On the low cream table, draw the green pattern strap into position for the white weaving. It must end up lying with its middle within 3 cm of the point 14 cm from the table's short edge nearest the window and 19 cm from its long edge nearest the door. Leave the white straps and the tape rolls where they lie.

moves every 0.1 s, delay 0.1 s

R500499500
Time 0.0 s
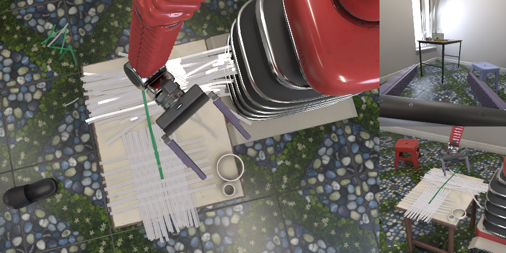C583 R524677251568507427427512433128

R500500501501497502500
R500503501502492504500
R500505502503487506500
R500506503503484507500
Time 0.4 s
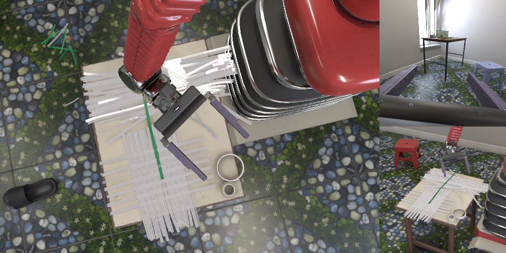C583 R524678252573511432432511428128

R500506503503483508500
R499507503503482509500
R499507503502482509500
R499507503501482508500
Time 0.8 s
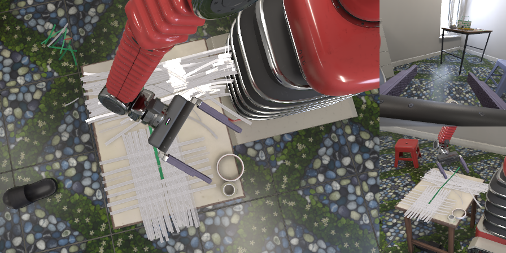C583 R524682253586523454452507413128

R499507503500482508500
R498507503500482508500
R497507504500482507500
R497507504499482507500
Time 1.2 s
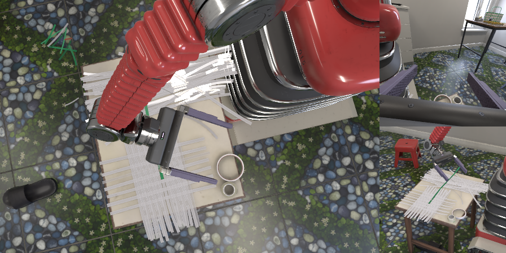C583 R523685254592533479476503403128

R497507504498482507500
R497506503498482507500
R497506503498481506500
R496506504498481506500
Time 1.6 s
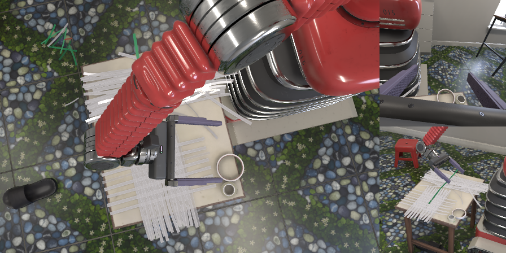C583 R521688256591542503503499400128

R496507504498481506500
R495506503497481505500
R495506503497481504500
R495506503497481504500
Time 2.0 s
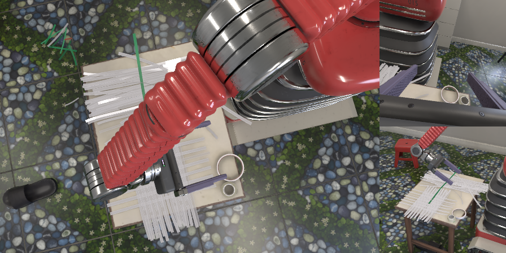C583 R519692257583550526532496405128

R495506502497481504500
R494506502496481504500
R494506502496481503500
R495506502497481503500
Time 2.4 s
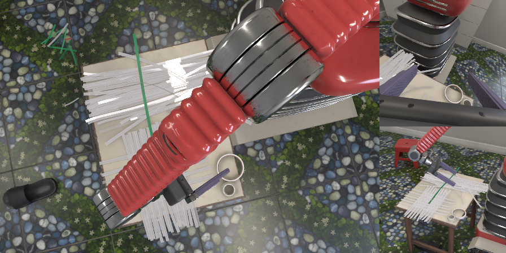C583 R517695259570556545557494418128

R494507502497481503500
R494506501496481503500
R494506501496480502500
R493506501497480502500
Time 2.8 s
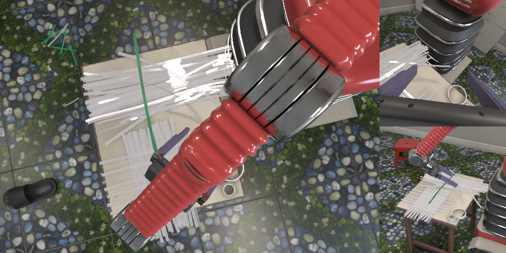C583 R514698259553561559578492438128

R493506501497481502500
R493506501497481501500
R493506500497480501500
R493506500497480501500
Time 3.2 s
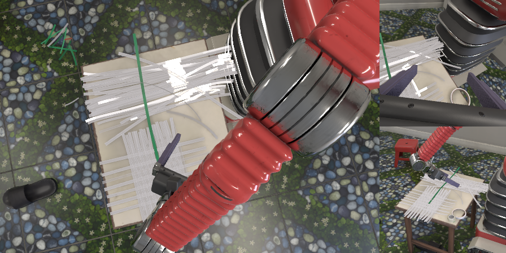C583 R511701260533565569593491464128

R493506500497480501500
R493506499498481500500
R493506498498481500500
R493506498498480501500
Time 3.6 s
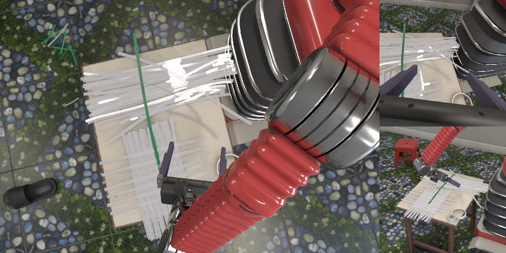C583 R508704259514567573599491489128

R493506499498480501500
R494506498498480500500
R494506498498481500500
R494506497498481500500
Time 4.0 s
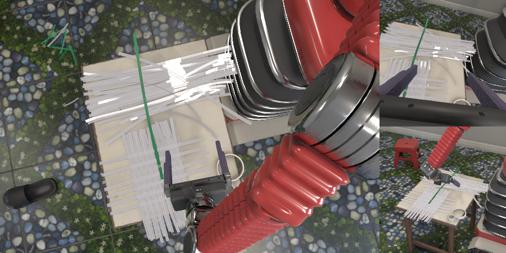C583 R505708259489570571597491523128

R493506497498480500500
R493506497498480500500
R494506497499481500500
R494506497499481500460
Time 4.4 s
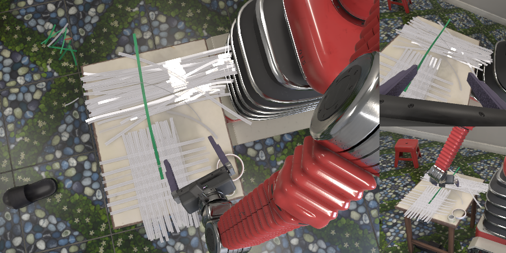C583 R502711257470571563586492550128

R495507497499480500460
R495506496498480500460
R494506495498480500500
R494506496499481501460
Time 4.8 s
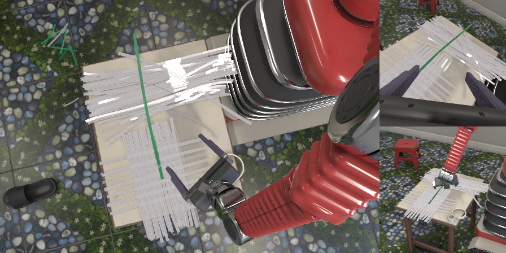C583 R499714256453572550568493573114

R495507496499481501466
R496507495498480500500
R496506495498480500500
R496506495499480500500
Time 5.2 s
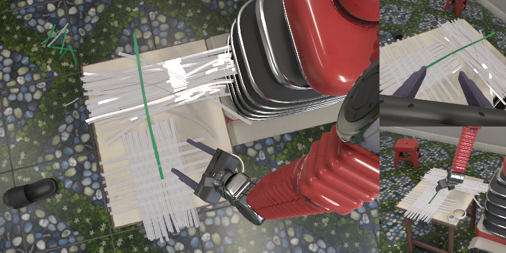C583 R497717254441573535546495588082

R496507495499480500500
R496507495498481501500
R497507495498481501500
R497506495499480500500
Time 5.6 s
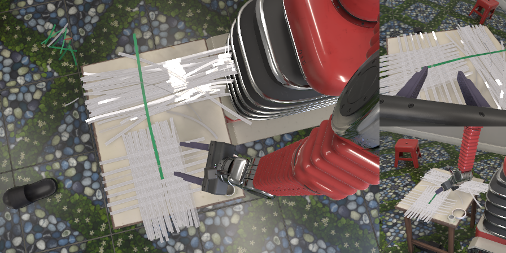C583 R495721252433573513516497599075

R497506495499480500500
R497506495498481500500
R498506495498483500500
R499505496499485500500
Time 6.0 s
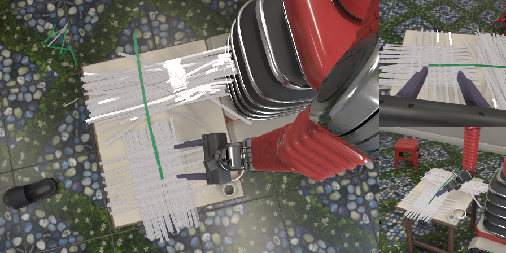C583 R494724250432573492487499599075

R500502497499490500500
hold
R500499499
R500499500500499500500
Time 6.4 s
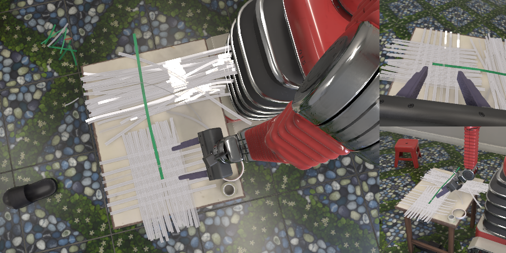C583 R494726249434573483476500597075

R500499500
R500499500500500500500
hold
hold
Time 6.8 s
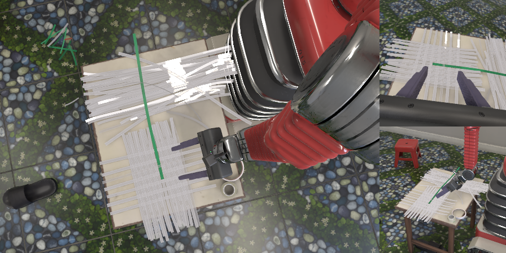C583 R494726249434573483475500597075

hold
hold
R500498500
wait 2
R499499500500500500479
R492504496
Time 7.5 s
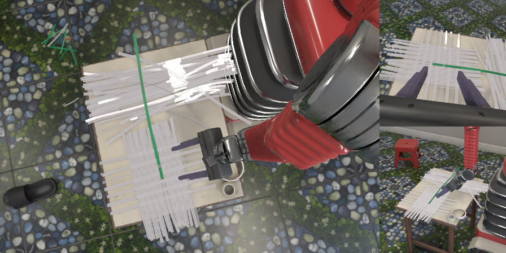C583 R494726249434573483475500597075

R483511491
R477516488501499500500
R474517487
R477518489
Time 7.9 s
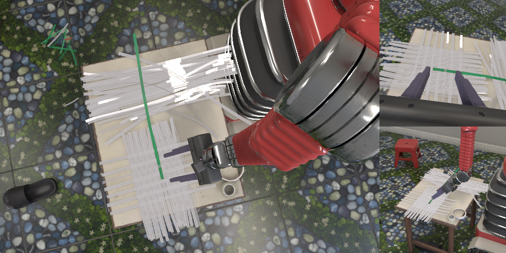C583 R487730245434573483475499597064

R482519492
R487518494500499500500
R491515496
R495512498
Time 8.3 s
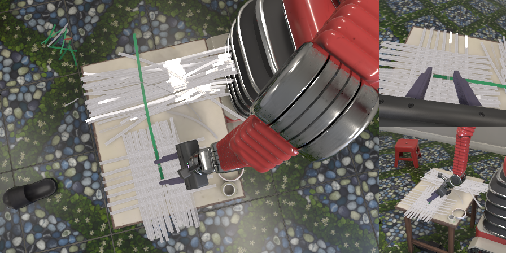C583 R479740241434573483474499596054

R497510499
R497509499500500501500
R498508500
R499505500
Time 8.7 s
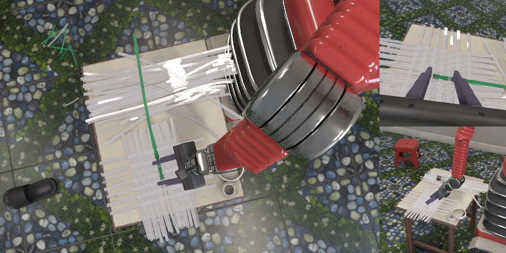C583 R477744240433573483474499596054

R500505501501500499500
hold
hold
R501505503501500499533
R501505504
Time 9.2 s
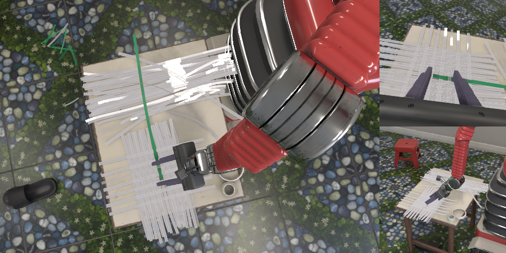C583 R477744240433572483474499596054

R500505507
R499505510
R499505511
R499505510
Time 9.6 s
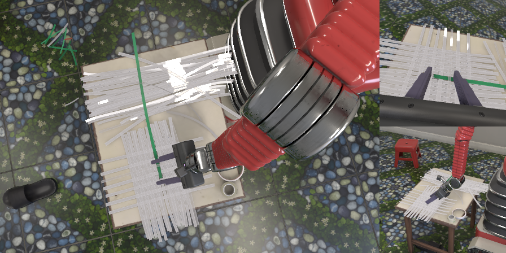C583 R476744242433572482474499596060

R500503507505500500500
R502502503508500501490
R502502500507500500469
R502503499
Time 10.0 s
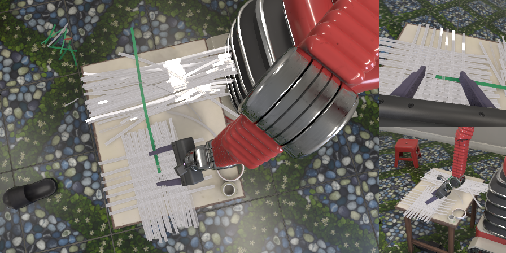C583 R475743244432572486474495596087

R502504497
R503505496
R504505496
R503505496501500499500
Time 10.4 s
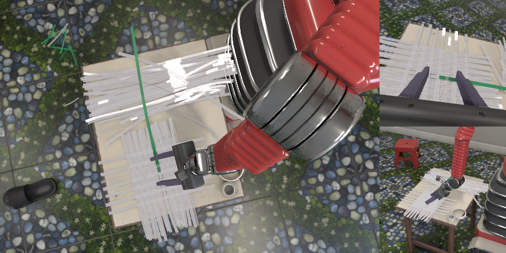C583 R476743242432572487474493596068

R502505498498500498500
R502506500496500498534
R502506502497500498500
R501505504
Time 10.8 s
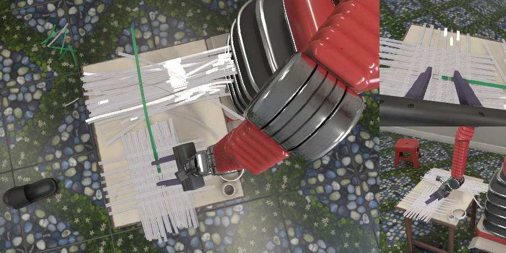C583 R476744240433572483474498597056

R501505507
R500505510
R499505511
R500505510
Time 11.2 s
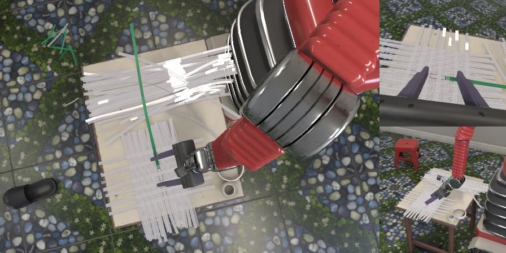C583 R476744242433572483474499596072

hold
R501505504
hold
hold
R503498504
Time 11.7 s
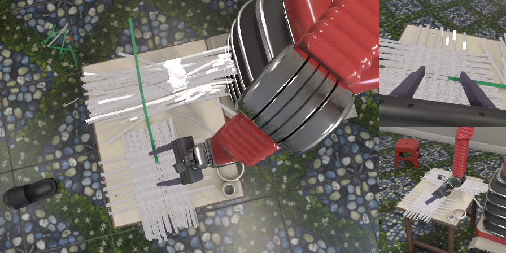C583 R475744244433572482474500596089

R505493504502499498500
R503489503506496497500
R502489502509493496460
R501490502511490494460
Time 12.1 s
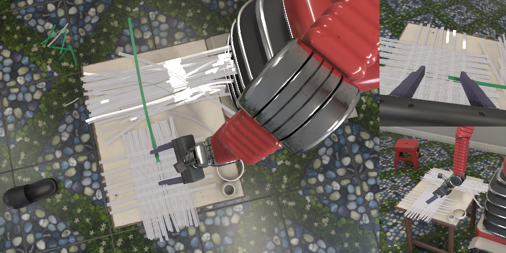C583 R477742245435575483471496596089

R502493503512488492460
R502494502512487492500
R502494501511487492500
R502494501509486491460
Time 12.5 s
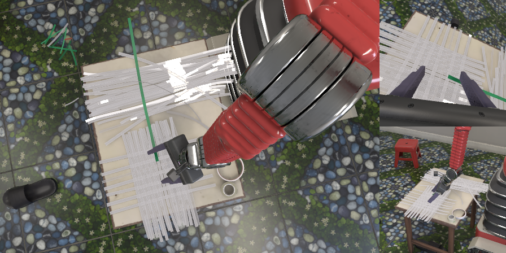C583 R477739246446583487455484588087

R502493501507485491462
R502493502506484491500
R502494502505484490500
R501494503504484490500
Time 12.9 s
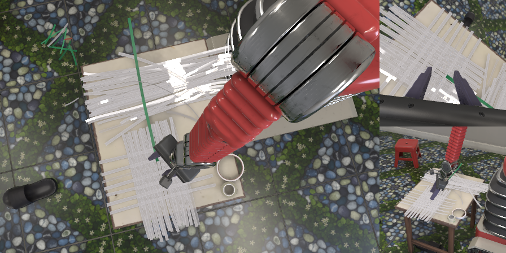C583 R478737247460591487434482573051

R501495503502484491500
R500495503500484492500
R501496504499485493500
R500497504498485493500
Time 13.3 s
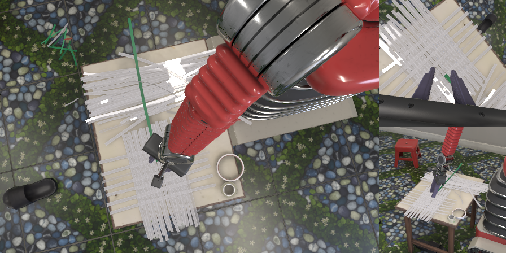C583 R478735248476595482417489555040

R500498504495484493500
R500498504494483493500
R500498503493483494500
R499499503492483496500
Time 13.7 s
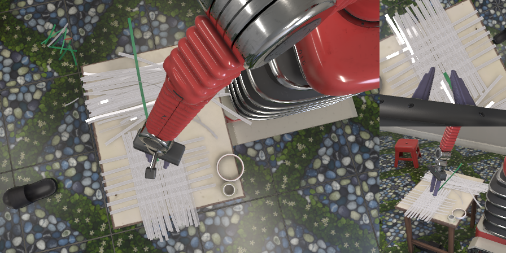C583 R479735249489596475407499537040

R499499504490484497500
R499498503489484497500
R500498503488485498500
R499498502487485500500
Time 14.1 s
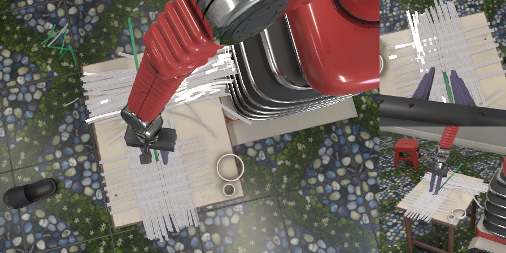C583 R478734251505591460401509509040

R499498502487486501500
R498498502486487502500
R499498503486489503500
R498497502487491503500
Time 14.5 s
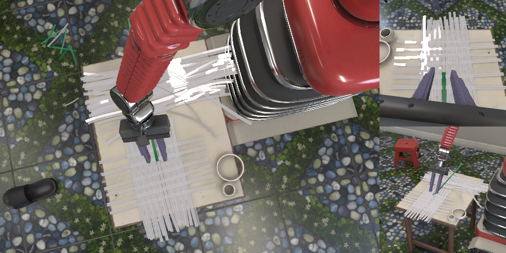C583 R478734252514582445401508486040

R499497502489492503500
R499498502493494503500
hold
R500499500499500500500
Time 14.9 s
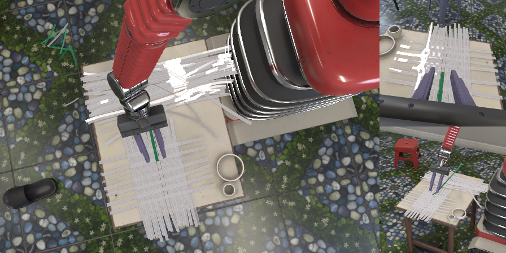C583 R477733252518574435403501474040

hold
R500499500500500500497
R500504501500501500496
R500514503500502500500
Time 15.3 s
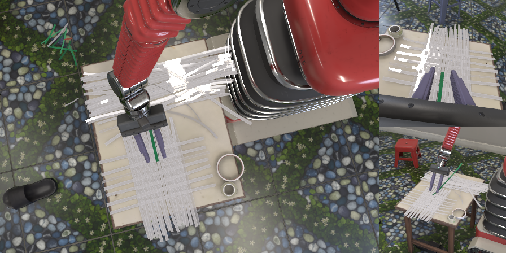C583 R477733252518573434404500473040

R500519503
R500517502500501500500
R500510501500501500497
R500503500
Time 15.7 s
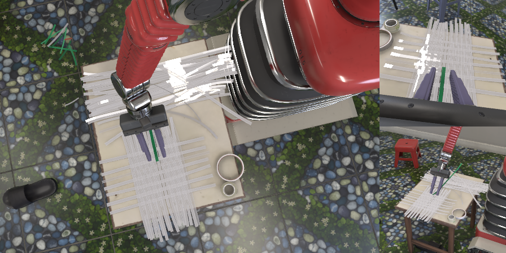C583 R477741253517573434403500475036

R501500500501500500497
hold
R500499500500500500497
hold
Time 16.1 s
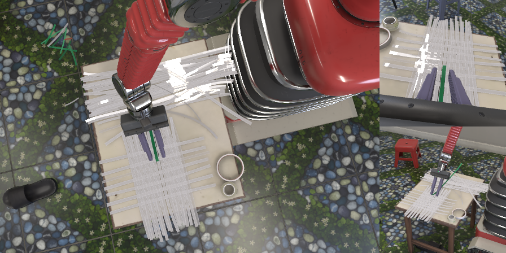C583 R477742253517573434403500476030

R500499500500500500497
R500498500
R500498500500500500497
hold
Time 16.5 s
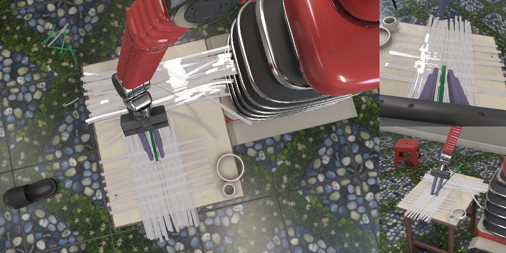C583 R477742253517573434403500476024

R501499501500500501497
hold
R500499500500500500497
hold
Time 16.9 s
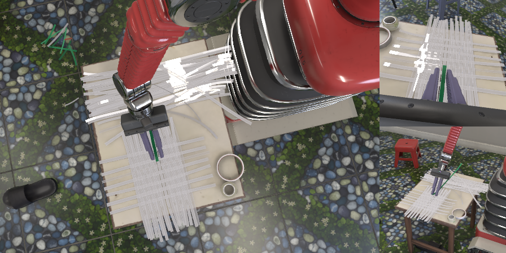C583 R477742254516573434403500476018

R500499500500500500497
hold
R501498500500500500497
hold
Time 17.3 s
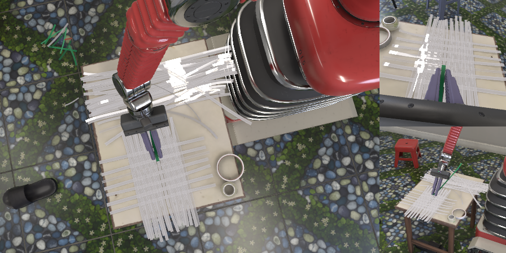C583 R477742254516573434403500476012

R500499500
hold
hold
R501498498500500500496
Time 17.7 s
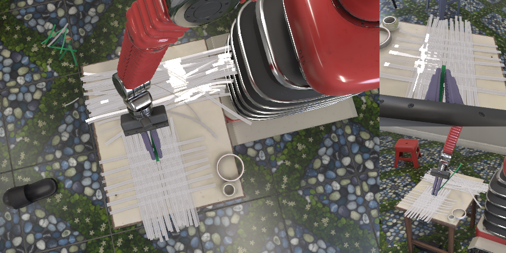C583 R477742253517573434403500476011

R504495488500500500509
R508491477500499500509
R512488467
R513486460
